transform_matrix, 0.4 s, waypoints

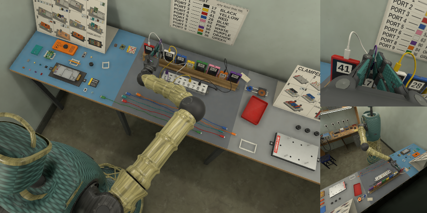R 961 92 975, 99 16 0, 16 -99 -1, 8. Base. Camera 183 -372 2242, 33 19 -93, 51 -86 0
matrix: 0.000 0.163 0.987 0.961 -0.005 -0.987 0.163 0.092 1.000 -0.005 0.001 0.975; gripper: 0.008
base: 0.000 0.000 0.000

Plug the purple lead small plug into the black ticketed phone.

matrix: 0.000 0.163 0.987 0.960 -0.005 -0.987 0.163 0.091 1.000 -0.005 0.000 0.961; gripper: 0.005
